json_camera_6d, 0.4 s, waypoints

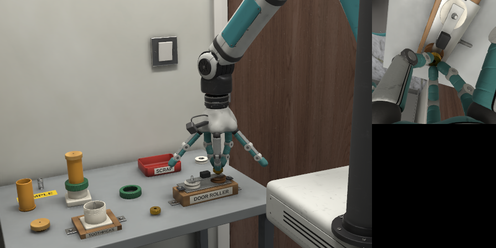R 81 99 1184, 4 96 28, 9 -28 96, 12, tips 0 -14 146, 113 -37 129, 7 12 147, -9 10 147, -113 -37 129. Base. Camera 499, -3 -96 -27
{"arm": {"position": [0.081, 0.099, 1.184], "rotation": [-0.995, 0.013, 0.095, 0.088, -0.279, 0.956], "gripper": 0.012, "thumb": [0.000, -0.014, 0.146], "index": [0.113, -0.037, 0.129], "middle": [0.007, 0.012, 0.147], "ring": [-0.009, 0.010, 0.147], "little": [-0.113, -0.037, 0.129]}, "base": [0.000, 0.000, 0.000]}

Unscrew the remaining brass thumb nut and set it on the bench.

{"arm": {"position": [0.082, 0.104, 1.185], "rotation": [-0.717, 0.211, -0.665, -0.697, -0.166, 0.698], "gripper": 0.013, "thumb": [0.000, -0.015, 0.147], "index": [0.113, -0.036, 0.129], "middle": [0.009, 0.011, 0.147], "ring": [-0.007, 0.013, 0.147], "little": [-0.113, -0.037, 0.129]}, "base": [0.000, 0.000, 0.000]}
